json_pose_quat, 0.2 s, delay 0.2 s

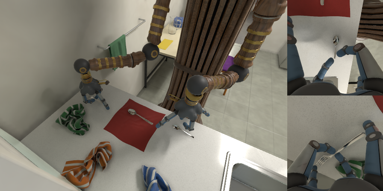R 634 -400 940, 0 0 -100, 100 5 0, 3, tips 0 -11 162, 119 0 176, 0 11 162, -122 0 175. L 468 164 1009, 0 0 -100, -62 -79 0, 20, tips 0 20 163, 146 0 157, 0 -19 163, -146 0 157. Camera 936 250 1701, -53 -40 -75, -61 79 0
{"right": {"position": [0.634, -0.400, 0.940], "rotation": [0.001, -0.690, -0.724, -0.001], "gripper": 0.003, "thumb": [0.000, -0.011, 0.162], "index": [0.119, 0.000, 0.176], "middle": [0.000, 0.011, 0.162], "ring": [-0.122, 0.000, 0.175]}, "left": {"position": [0.468, 0.164, 1.009], "rotation": [0.000, 0.945, -0.326, -0.002], "gripper": 0.020, "thumb": [0.000, 0.020, 0.163], "index": [0.146, 0.000, 0.157], "middle": [0.000, -0.019, 0.163], "ring": [-0.146, 0.000, 0.157]}}

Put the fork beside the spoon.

{"right": {"position": [0.626, -0.377, 0.954], "rotation": [0.001, -0.689, -0.725, -0.001], "gripper": 0.000, "thumb": [0.000, -0.009, 0.160], "index": [0.116, 0.000, 0.177], "middle": [0.000, 0.007, 0.159], "ring": [-0.119, 0.000, 0.176]}, "left": {"rotation": [-0.001, 0.945, -0.327, -0.001], "middle": [0.000, -0.020, 0.163], "ring": [-0.146, 0.000, 0.158]}}
